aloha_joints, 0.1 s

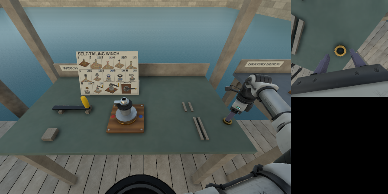R joints 88 96 -95 67 -81 88 -60, 611 -520 59, 2 2 -100, 61 -79 0, 64. Torso joints 594. Base. Camera 253 -9 572, 73 -7 -68, -10 -99 0
[1.538, 1.678, -1.656, 1.164, -1.417, 1.528, -1.039, 0.58, 0.594, 0.000, 0.000, 0.000]

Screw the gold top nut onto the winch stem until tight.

[1.533, 1.672, -1.672, 1.162, -1.431, 1.519, -1.012, 0.58, 0.594, 0.000, 0.000, 0.000]
